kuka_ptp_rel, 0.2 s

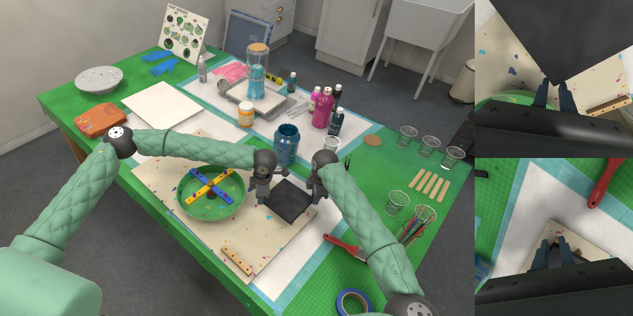R joints 99 56 -97 95 93 -90 106, 829 -393 103, 2 -1 -100, -92 -39 -1, 20. L joints 98 8 -94 88 98 -88 12, 746 -200 104, -1 2 -100, -92 -39 0, 21. Torso joints 477. Base. Camera 63 -401 1061, 64 28 -72, 39 -92 0

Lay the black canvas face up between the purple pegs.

R: PTP_REL {A1 1.49, A2 -1.61, A3 1.01, A4 1.22, A5 1.30, A6 -1.89, A7 2.91}
R: GRIP(17.7)
L: PTP_REL {A1 1.83, A2 3.14, A3 0.84, A4 2.99, A5 1.64, A6 -1.18, A7 -0.06}
L: GRIP(17.2)
SET_torso({t1 -1.8})
SET_base({forward 0.0, left 0.1, turn_left 0.05})
